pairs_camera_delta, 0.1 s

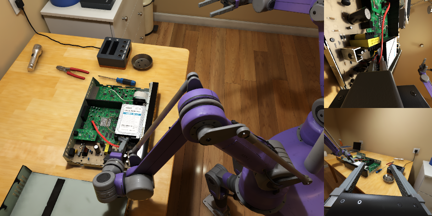R 192 -423 1050, -89 40 -21, -44 -69 58, 80. L -143 136 945, 10 -42 90, 7 -90 -42, 8. Camera 897, 1 -59 -81

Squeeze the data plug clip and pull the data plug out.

R: position x=+0 y=+1 z=-1 | L: position x=-1 y=+8 z=-6 rotation rx=-0.7 ry=+0.0 rz=-0.2 grip=-2
